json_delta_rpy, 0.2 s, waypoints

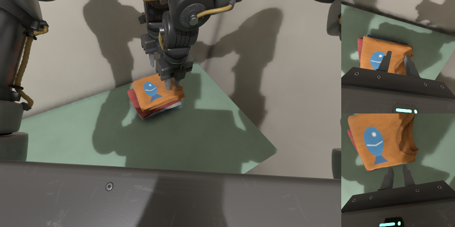R 464 17 164, 10 8 -99, 50 -86 -2, 25. L 595 87 164, 9 10 -99, 51 -86 -4, 36. Base. Camera 117 3 529, 51 3 -86, 5 -100 0

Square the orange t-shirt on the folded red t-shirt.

{"right": {"position": {"x": -14.7, "y": 24.4, "z": 2.0}, "rotation": {"roll": 1.0, "pitch": 0.6, "yaw": 0.1}, "grip": 0.28}, "left": {"position": {"x": -16.6, "y": 25.9, "z": 2.1}, "rotation": {"roll": 0.9, "pitch": 0.9, "yaw": 0.0}, "grip": 0.36}, "base": {"forward": 0.5, "left": 0.0, "turn_left": 0.0}}
